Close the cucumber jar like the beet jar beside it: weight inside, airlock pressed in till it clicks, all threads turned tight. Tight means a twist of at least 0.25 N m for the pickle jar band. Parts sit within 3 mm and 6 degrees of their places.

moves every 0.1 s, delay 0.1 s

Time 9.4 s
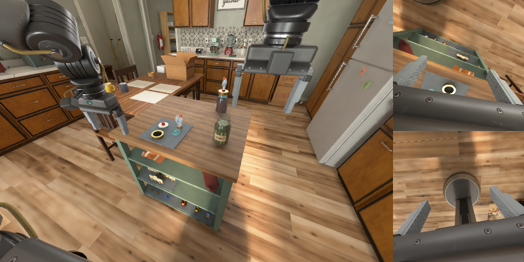C537 R538538319500600500597500475110e570475262 L425570340500600500403500525110e387489289

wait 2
L498500499
L494500498500500499500
L489500497
L484500495500501498500
L481501493500502498500e485504485
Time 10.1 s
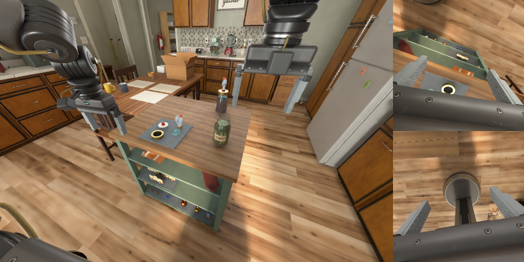C537 R538538319500600500597500475110e570475262 L422570339501600500403501525110e385490288

L478502491500502497500e482505482
L476503490501502496500e479508481
L474505489501503495500e475512479
L473508488501504495500e474515478
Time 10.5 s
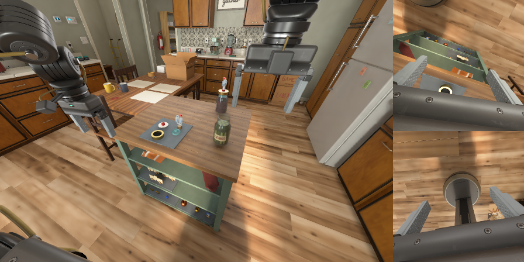C537 R538538319500600500597500475110e570475262 L414571336505600500404505527110e378492282

L473511487501505494500e473518478
L475514486501506493500e472522477
L477517486502508492500e472526477
L480520487503509491500e471531478
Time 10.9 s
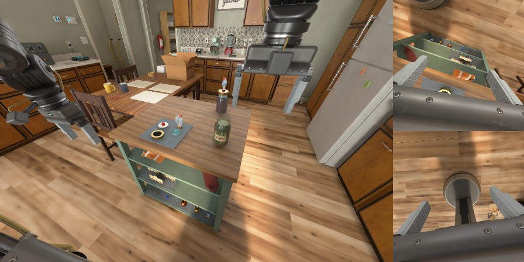C537 R538538319500600500597500475110e570475262 L404575331514599502407512534110e367500273

L484522489504511491500e472534481
L489526490505513490500e474538484
L495530491505515490500e476542488
L502532492506517489500e479545492
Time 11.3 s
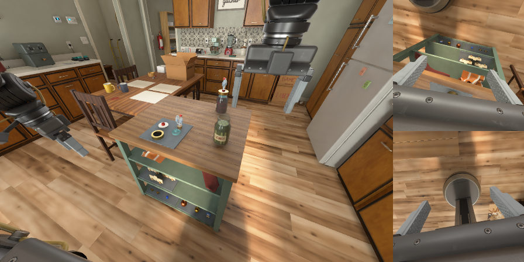C537 R538538319500600500597500475110e570475262 L397584327527596504415522548110e356513265

L509533494507519489500e482548498
L516533497508521489500e485549503
L523533499508523490500e489547510
L530532501509526490500e493548517
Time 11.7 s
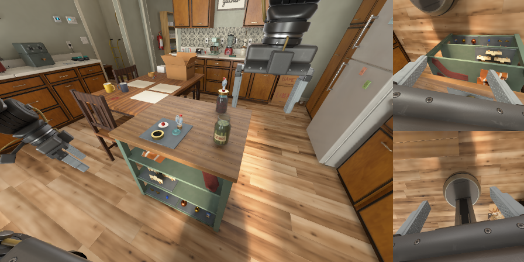C537 R538538319500600500597500475110e570475262 L400597324542590503434528570110e348532263

L536529502510528491500e497546523
L540526504512530491500e501542528
L543522504513531492500e507536532
L546518505514532493500e511532536
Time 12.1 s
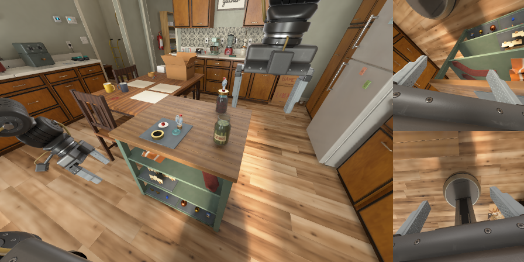C537 R538538319500600500597500475110e570475262 L413609325554584497469524592110e347550271

Re502500501 L547515504515533495500e515525540
L546511505515534496500e519516543
L544507504516535497500e522509544
L540505504517534499500e523500543
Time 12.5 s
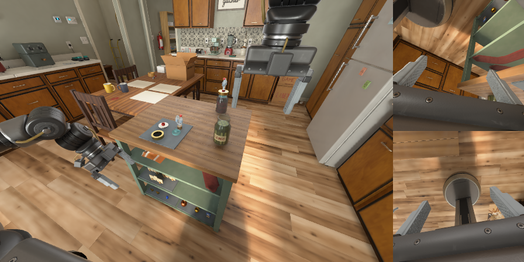C537 R538538319500600500597500475110e571475262 L431616327557581487514506599110e352560287

L535503503517533500500e524495540
L531500503517533502500e527488538
L526499503516533503500e528482536
L520498505516532504500e527476532
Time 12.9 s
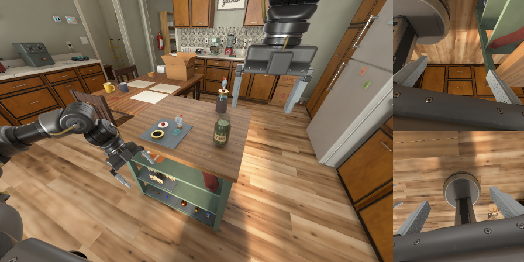C537 R538538319500600500597500475110e570475262 L445617328550585481558485580110e362559303

L515497506515530505500e526474528
L510495506514528507500e528471525
L506494507514527508500e526467520
L502493508513525508500e524467515
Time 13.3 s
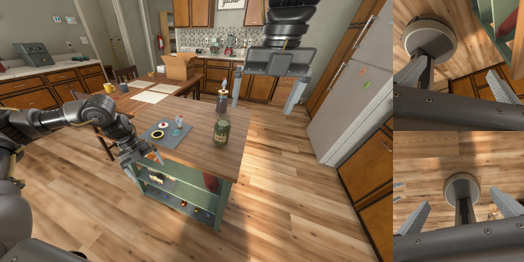C537 R538539319500600500597500475110e571476263 L452617330535592481586476545110e373549315

L499492509512523508500e522467511
L496492509510520509500e522468509
L494491510509518509500e520469506
L493491510508516508500e517472503
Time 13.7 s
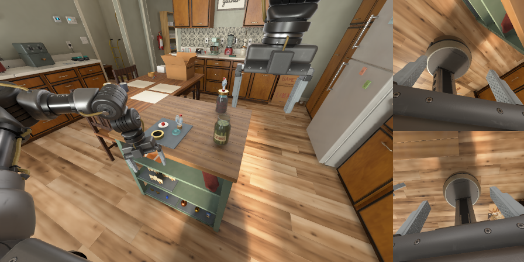C537 R538538319500600500597500475110e570475262 L452613334519597488598482511110e382535320

L493491509508514508500e516475502
L493491508507512507500e513478500
L493492507505510506500e511481499
L494493506504508505500e509484499
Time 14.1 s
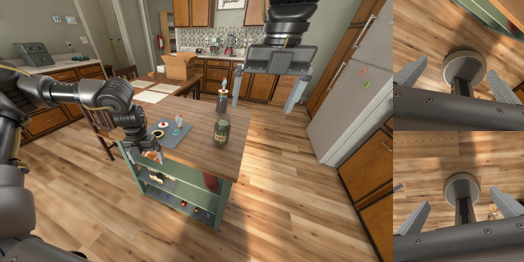C537 R538538319500600500597500475110e570475262 L449609337506600496599493490110e389525321

L495495504503505504500e507488499
L497496503502503503500
L498498501501502502500
hold
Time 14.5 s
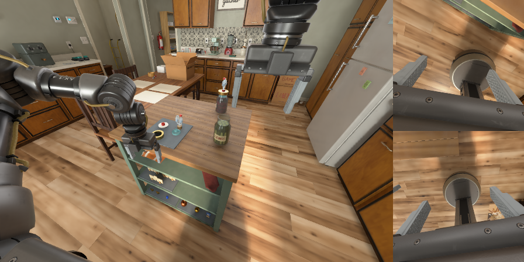C537 R538538319500600500597500475110e570475262 L447607339501600500598499481110e391520321

L500500500
hold
hold
B503500499
B513500494
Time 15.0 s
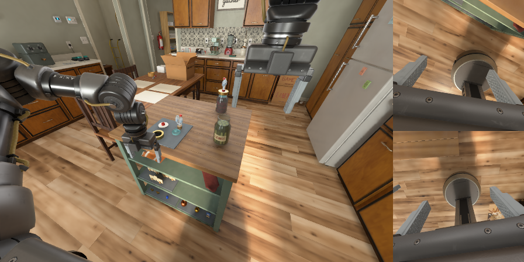C537 R538538319500600500597500475110e570475262 L447607340500600500598500480110e392520321

B529500488
B543499481
B554499476
B559499474
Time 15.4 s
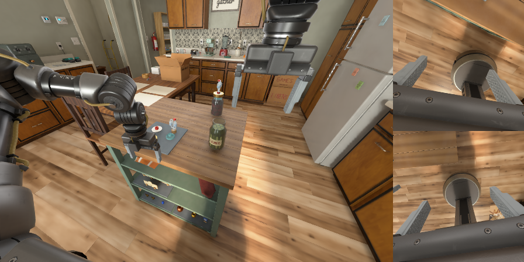C537 R538538319500600500597500475110e570475261 L447607340500600500598500480110e390520318

R502500500 B559499476
B553499477
B543499481
R499499498 B529499487
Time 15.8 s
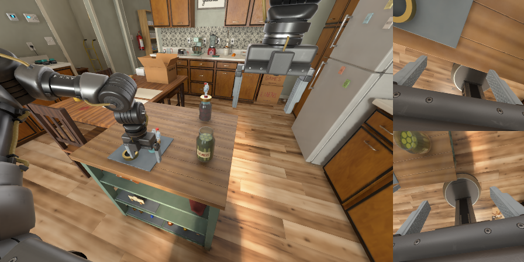C537 R539538319500600500597500475110e569475260 L447607339500600500598500480110e390520317

B513500495
hold
hold
hold
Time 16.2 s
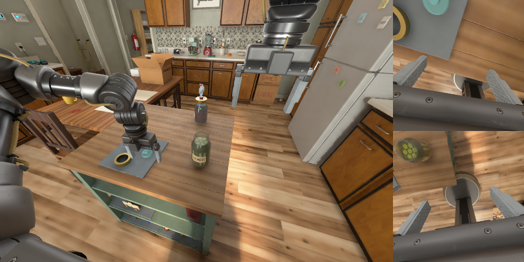C537 R538538319500600500597500475110e570475263 L447607340500600500598500480110e392520321

hold
hold
hold
hold
